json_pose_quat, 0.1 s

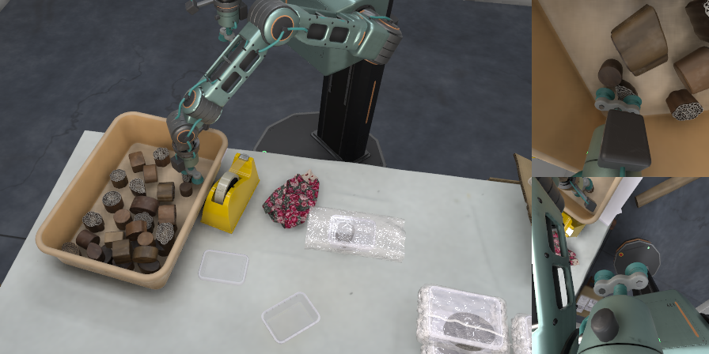R 449 90 325, 0 0 -100, 0 -100 0, 40. L 651 178 24, -1 1 -100, 18 -98 -1, 0. Camera 994 1013 1115, -36 -51 -78, -81 58 0
{"right": {"position": [0.449, 0.090, 0.325], "rotation": [0.000, 1.000, 0.001, 0.000], "gripper": 0.040}, "left": {"position": [0.651, 0.178, 0.024], "rotation": [0.004, -0.996, -0.091, 0.004], "gripper": 0.000}}

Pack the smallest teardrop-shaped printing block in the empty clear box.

{"left": {"position": [0.650, 0.179, 0.029]}}
